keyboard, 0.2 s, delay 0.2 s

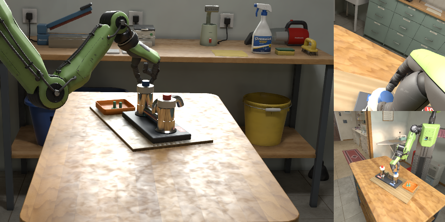R -52 403 1697, -4 97 24, 99 0 17, 11, tips 18 29 124, 16 66 125, 7 45 63, -10 41 57. Base. Camera 547, 1 28 96, 100 -4 0

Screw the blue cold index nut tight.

> a1 w1 k8 q13 l5 x1 thumb 3 9 0 index 0 -7 0 middle 0 0 7 ring 0 0 5
